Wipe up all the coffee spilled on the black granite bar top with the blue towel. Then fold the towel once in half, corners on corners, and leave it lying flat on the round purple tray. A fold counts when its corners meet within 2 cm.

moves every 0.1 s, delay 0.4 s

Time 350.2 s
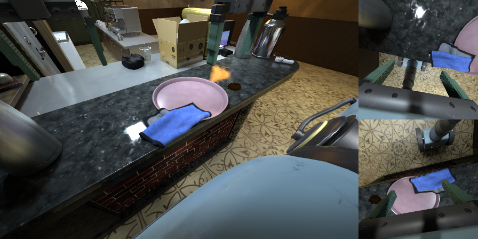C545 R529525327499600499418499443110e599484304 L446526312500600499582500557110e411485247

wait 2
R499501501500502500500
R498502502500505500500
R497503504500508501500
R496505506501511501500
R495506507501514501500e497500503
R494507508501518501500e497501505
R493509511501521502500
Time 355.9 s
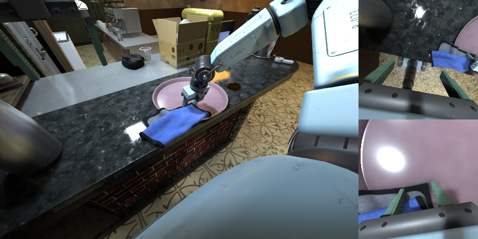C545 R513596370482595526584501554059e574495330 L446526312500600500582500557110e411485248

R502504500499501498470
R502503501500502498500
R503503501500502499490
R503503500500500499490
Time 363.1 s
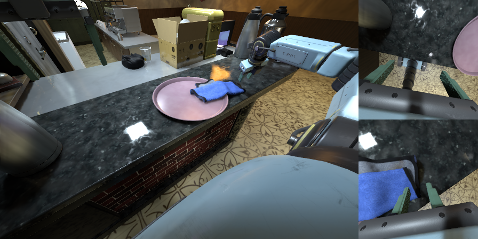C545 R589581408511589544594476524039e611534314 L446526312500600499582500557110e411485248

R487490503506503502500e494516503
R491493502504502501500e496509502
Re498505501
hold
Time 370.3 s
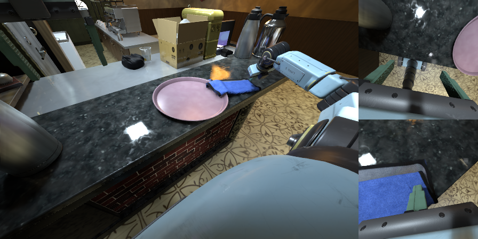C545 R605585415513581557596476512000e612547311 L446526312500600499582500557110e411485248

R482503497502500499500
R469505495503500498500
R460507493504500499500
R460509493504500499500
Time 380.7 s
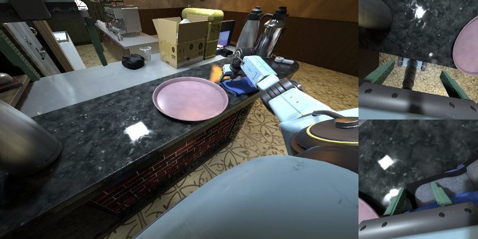C545 R574596435495585552599499510057e583557332 L446526312500600500582500557110e411485248

R500503500499499500490
R500503500499499500490
R500503500499499500490
R499503500500499500490
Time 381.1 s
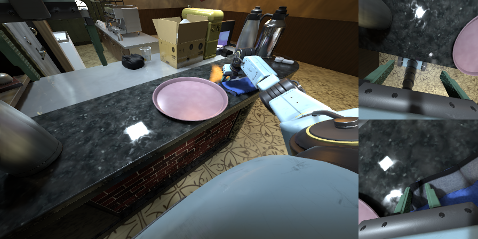C545 R574596435495585552600500509031e583557332 L446526312500600500582500557110e411485248

R499502500500499500493
R500498499499500500494
R499492499
R499481498
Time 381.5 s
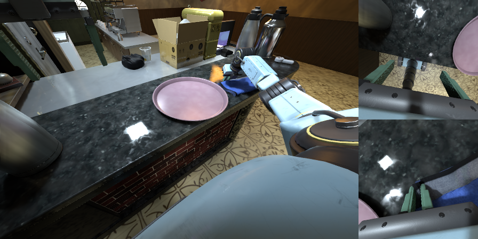C545 R574596435495586552600500510012e582557332 L446526312500600500582500557110e411485248

R500473497
R500468497
R498468497
R494472493
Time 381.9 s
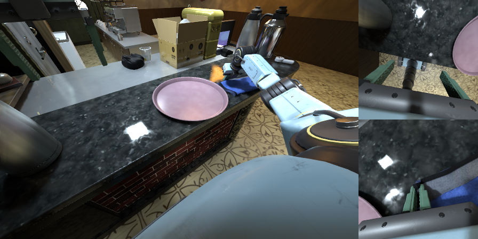C545 R574593434495586551599500510007e583555332 L446526312500600499582500557110e411485247

R489479487
R483488481e512506491
R477495476
R473499472
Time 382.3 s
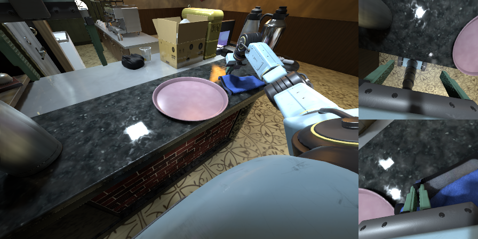C545 R573579432495586551599500510007e585551332 L446526312500600499582500557110e411485247

R472499471
R472500471
R472501471499499500500
R470504470498497499500
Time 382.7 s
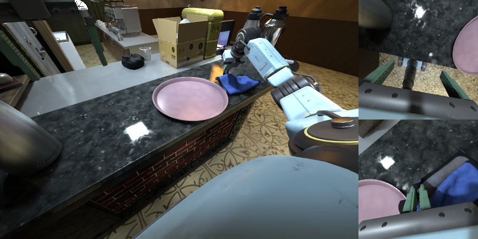C545 R564576422495586551600500510007e592554328 L446526312500600499582500557110e411485247

R469506468496494499500e501507497
R469508467495492498500
R470508468494491498500
R481506480495494499500
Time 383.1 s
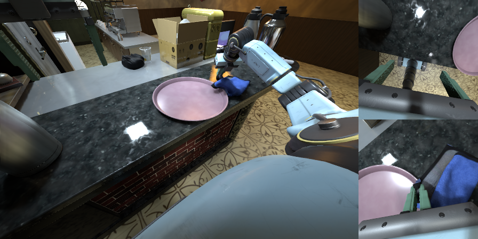C545 R551577409495586550599499512007e595555325 L446526312500600499582500557110e411485248

R493502493
hold
R500500500500499500500
R500500500
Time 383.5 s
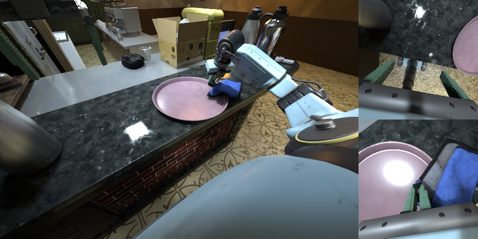C545 R540579397492590544597498522007e595557325 L446526312500600499582500557110e411485248

hold
R498500498499499500500
R487504485497495499500
R474508472495491498500
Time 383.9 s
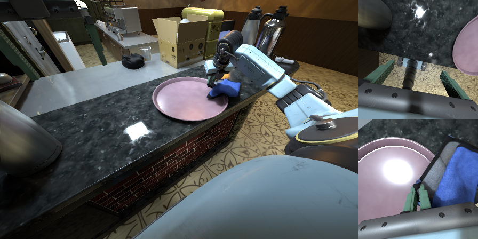C545 R539579396492590543597498523007e594557325 L446526312500600499582500557110e411485248

R468510466493490497500
R467510466493490497500 L499501499500499500497
R467509469494492498500 L497505497501495500500
R467506474495495499500e484503508 L495508495502491500492
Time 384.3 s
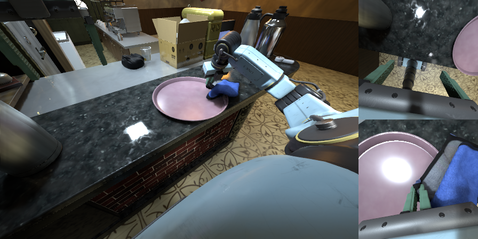C545 R534581390490592539595498530007e593558325 L446526312500600499582500557110e411485247

R466504479497498500500e484496510 L493511492502487499500
R467502482498500501500e482498510 L491514491503484499494
R467502483498501502500e480499510 L491516491503482499500
R467502484498501502500e480495511 L491516490503482499495
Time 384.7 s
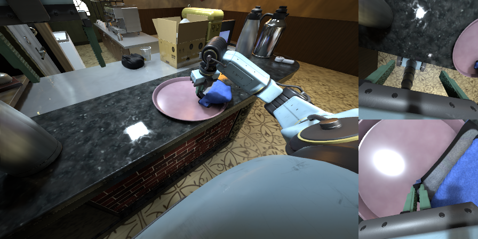C545 R519585377489595529591498540007e586562328 L444528311500600501578499563102e409485246

R467502485498501501500e478495511 L491515490503482499500
R466501484498501501500e476497510 L490515490503482499495
R467501484498501502500e476498508 L490515490503482499500
R468502484498501502500e476496508 L491516490503482499494
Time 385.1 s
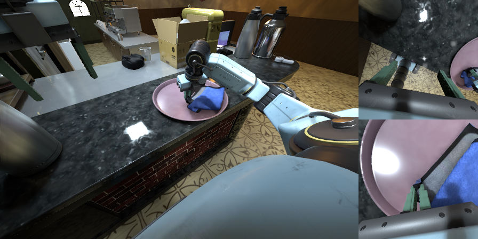C545 R505586369488596527592500539007e578560333 L441535307501600505559495580091e402485240

R467502484498501502500e475495508 L491516490504482499500
R467501484498501502500e474494507 L490515490504482499495
R466501484498501502500e472497505 L490515490503482499500
R467502484 L491515490503482499496
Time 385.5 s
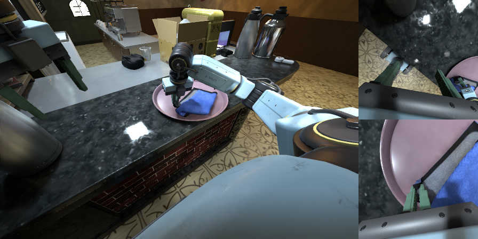C545 R490586362487596525593503538007e567559337 L436542303500599510535491593080e397485233

R468504485499501501500e471501502 L492515491502484499500
R470505486499501502500e476494503 L493512493502486500500
R473509489499501502500 L495508495502490500500
R477512491 L497504497501495500500
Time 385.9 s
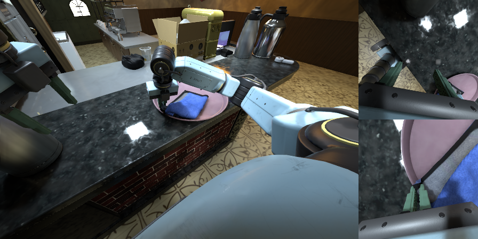C545 R476587355486596523593505536007e555558339 L432549298498599515508485599071e393485227

R480515493499500500500
R482515495
R487511496500500500500
R492507497
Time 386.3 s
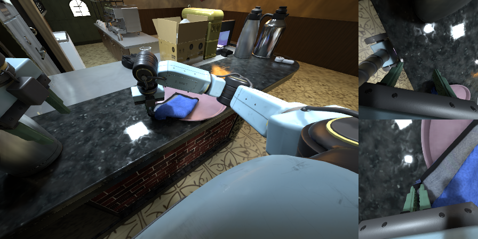C545 R464591350485596522593507535007e545558340 L430552296496598517493483598071e392485225

R496504498
hold
hold
hold
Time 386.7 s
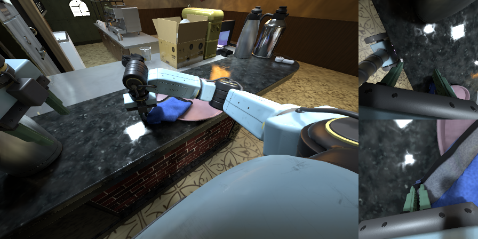C545 R458595348486597522593506535007e539560338 L430552296496598517492483598071e392485225

hold
hold
hold
R500500500
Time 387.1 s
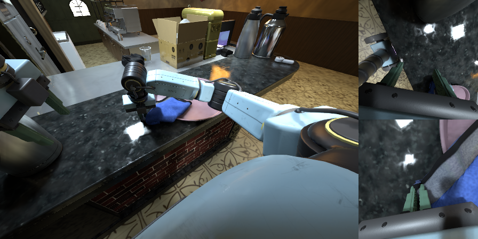C545 R458596348486597522593506535007e539560338 L430552296496598517492483598071e392485225

R500499500500500501519
R500498500
R501493501500500500528
R502485502
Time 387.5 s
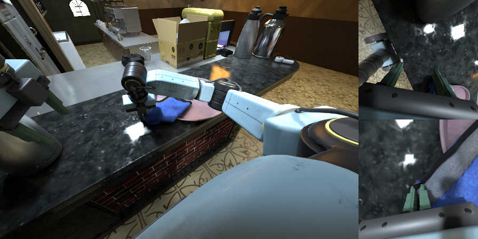C545 R458596348486597522593506535007e539560338 L430552296496598517493483598071e392485225

R504476505500500500509
R507469510
R513471517500500500505e510479507
R520478526
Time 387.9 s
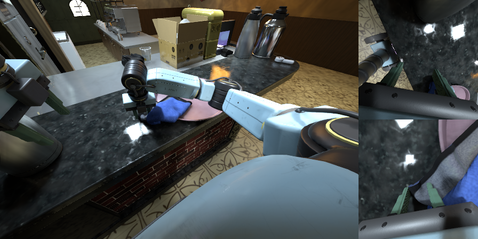C545 R458593348485597522593506535042e539559338 L430552296496598517493483598071e392485225

R526485534500499500504
R530492539500496500500
R531498541501490500500
R531504541503483500500
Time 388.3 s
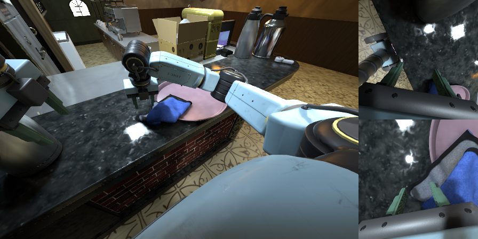C545 R464581356485596522593506535054e544551341 L430552296496598517493483598071e392485225

R530507539504478499500
R529509538505475499500
R524508531504477500500
R517506522503483500500
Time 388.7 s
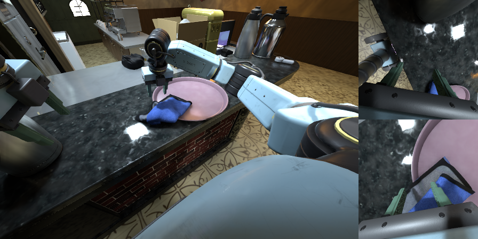C545 R475579371483596521589506545058e553548342 L430552296496598517493483598071e392485225

R509503512502490500500
hold
hold
hold
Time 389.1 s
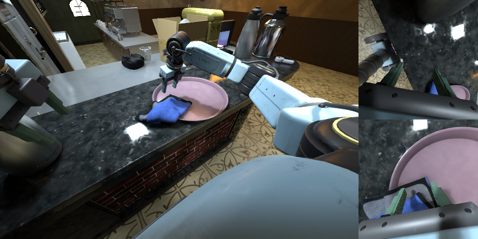C545 R487583387476595520567502574058e564548340 L430552296496598517493483598071e392485225

R500501500
R500502500
R498507500500500499500
R497513499500499499500
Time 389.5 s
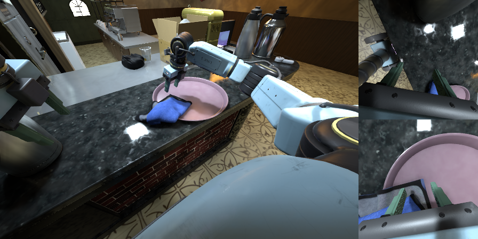C545 R488583388475595520565501576058e565548340 L430552296496598517493483598071e392485225

R496520499
R496524499501499499500
R497522499
R499516500500499500500
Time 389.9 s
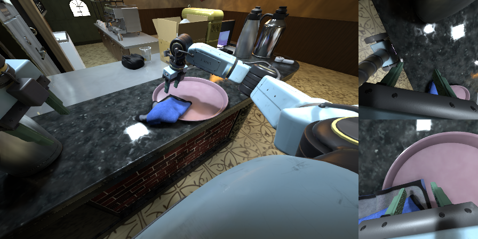C545 R488586388476595519564500577058e565549340 L430552296496598517493483598071e392485225

R500511500
R500507500
R500506500
hold
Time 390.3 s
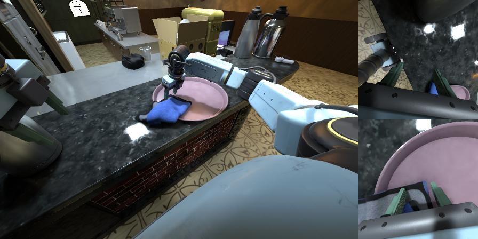C545 R486595388477595520563499577058e564552340 L430552296496598517493483598071e392485225

hold
R501504500500501499486
R501504500500502499471
hold
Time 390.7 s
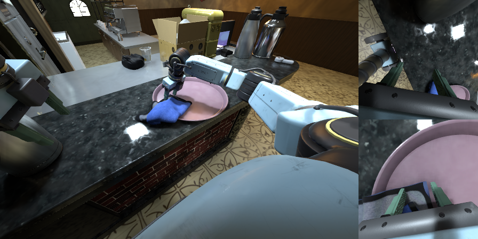C545 R486596388476595519563500578058e564553340 L430552296496598517493483598071e392485225

R501504501500501499490
R501504501500501499490
R501504501501500499490
R501504501501498499490
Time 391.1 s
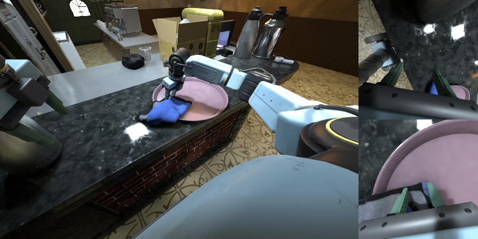C545 R486596387476595519564501577030e564553340 L430552296496598517493483598071e392485225

R502504501500498499490
R501504501500499499490
R502503501500500499493
R504500502500500499494
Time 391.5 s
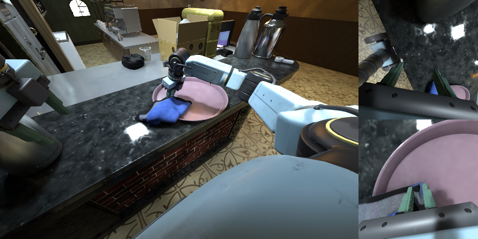C545 R486596388476595520564500577021e564553340 L430552296496598517493483598071e392485225

R506496503500501499494
R512489504501501499495
R520484504502502499495
R531487504503505498500
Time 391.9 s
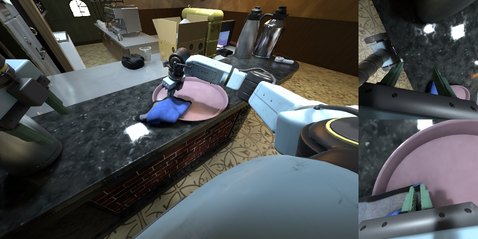C545 R487596387476595519563500578009e565552340 L430552296496598517493483598071e392485225

R540492503503507498500
R546496502503509497500
R549497502504510496500
R549497502505510496500
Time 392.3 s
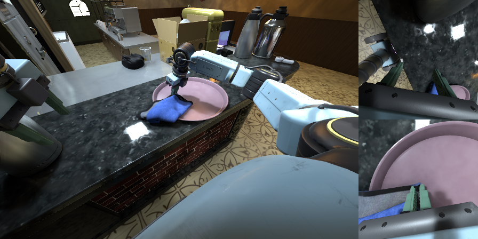C545 R495590389478595523566497575008e571550339 L430552296496598517493483598071e392485225

R548497503505510496500
R548498506505510496500
R549497508506510495500
R548497508506510494500
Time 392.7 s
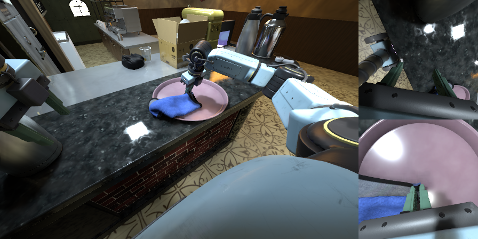C545 R516589390486594531575490565008e586546333 L430552296496598517493483598071e392485225

R547497510506509494500
R545498513504508496500
R543499517503506497500
R540499521
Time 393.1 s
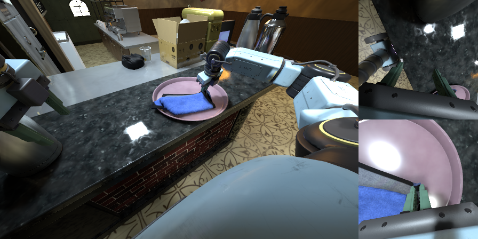C545 R534588392496592538582481554008e596543327 L430552296496598517493483598071e392485225

R537499525
R534500528501501500500
R532501530
R528502533
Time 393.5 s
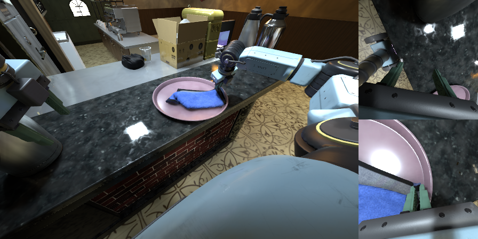C545 R556587400505590543585474545008e604538321 L430552296496598517493483598071e392485225

R526502535
R524504533
R521507530
R516510525
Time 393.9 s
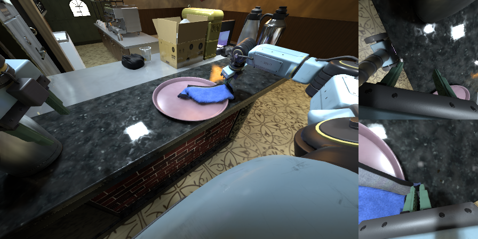C545 R570588413505590543585474545008e602539323 L430552296496598517493483598071e392485225

R512512520
R508510514
R505507510
hold
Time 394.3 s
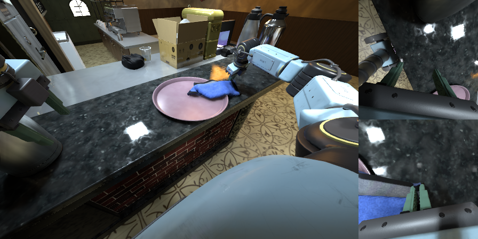C545 R579591426505590543585474545008e593543329 L430552296495598517493483598071e392485225

hold
R501500500
hold
hold
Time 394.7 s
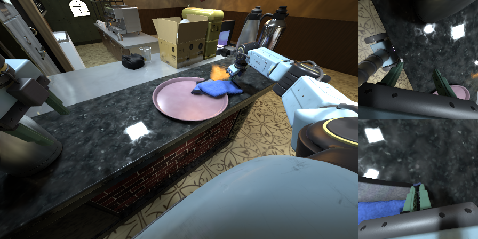C545 R581594431505590544585473545008e588544332 L430552296496598517493483598071e392485225

hold
hold
R500499501500500500510
R500499501500500500519
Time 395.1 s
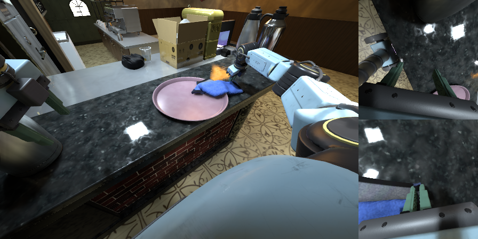C545 R582594431505590544585473545008e588544332 L430552296496598517493483598071e392485225

R499498500
R500497499500500500512
R500493497
R499487494
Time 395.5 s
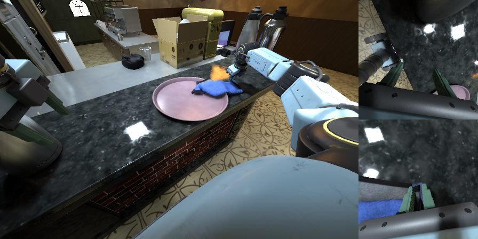C545 R582594431505590544585473545027e588544332 L430552296496598517493483598071e392485225

R498479489
R497473485
R497476486
R498484491
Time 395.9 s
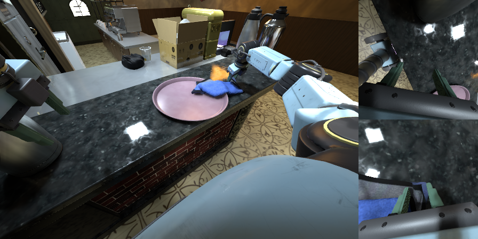C545 R581591429505590544585473545039e590543331 L430552296496598517493483598071e392485225

R499493496
R500498499
hold
hold
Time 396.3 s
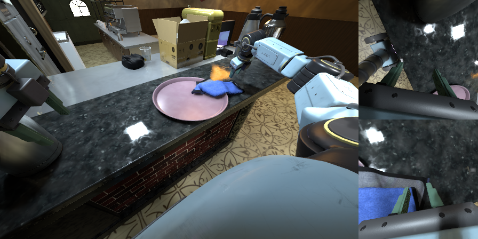C545 R580581424505590544585473545039e596540328 L430552296496598517493483598071e392485225

R499503496502505501493
R499506491505510501475
R499510483509517502500
R498514478511523503478
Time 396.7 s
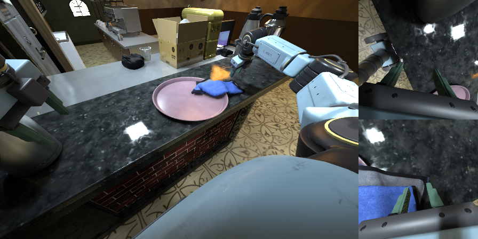C545 R580580424505590544585473545039e597540327 L430552296496598517493483598071e392485225

R497516478511523504500
R497517482509519504500
R499517489505512502500
R500517496502506501500
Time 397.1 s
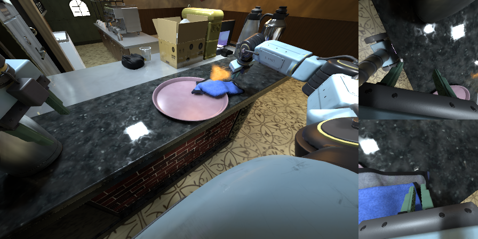C545 R580585417514584552594472520000e605538321 L430552296496598517493483598071e392485225

R500513499
R500508500
R500504500
hold
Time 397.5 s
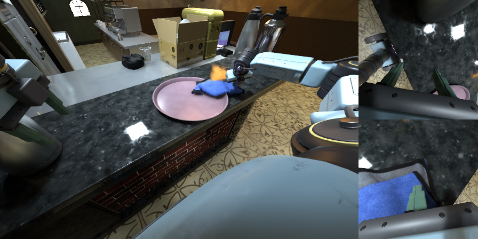C545 R579592412521580556597475499000e607537318 L430552296496598517493483598071e392485225

hold
R504503510
R507505520
R503505527
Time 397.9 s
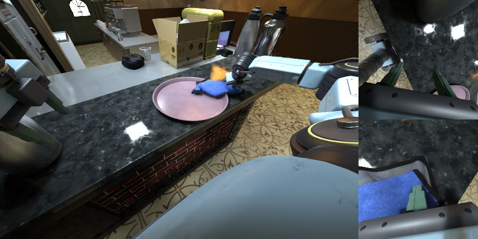C545 R579594412522580556597475498000e607538318 L430552296496598517493483598071e392485225

R496505528e479511517
R489504522
R487504512
R495504494
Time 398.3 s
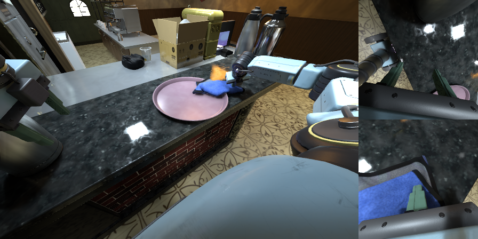C545 R581594419522580556597475498000e603541322 L430552296496598517493483598071e392485225

R506504479
R517504474
R523504476
R525504489
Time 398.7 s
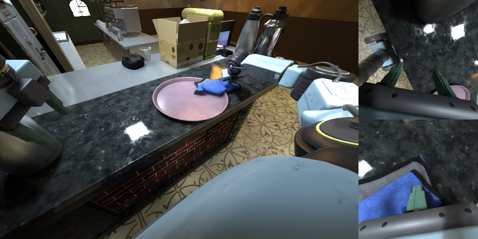C545 R577594423522580556597475498000e599543325 L430553296496598517493483598071e392485225

R524504504
R513505518
R500504527
R488504530
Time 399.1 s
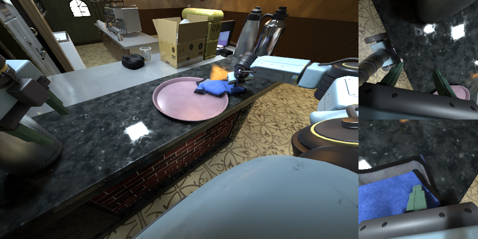C545 R584594414521579557597475498000e607538319 L430552296496598517493483598071e392485225

R481505527
R479504513
R482504498
R494504485
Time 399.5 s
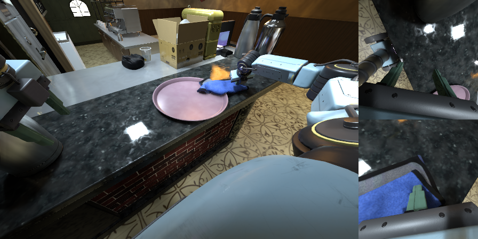C545 R587594424522580556597475498000e601542323 L430552296496598517493483598071e392485225

R508504476
R519504474
R525504479
R526504494
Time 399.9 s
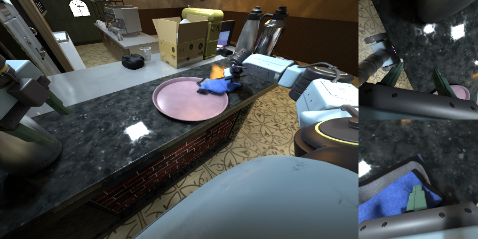C545 R581594424522579557597475498000e599543325 L430552296496598517493483598071e392485225

R522504508
R509504521
R497504528
R485505530
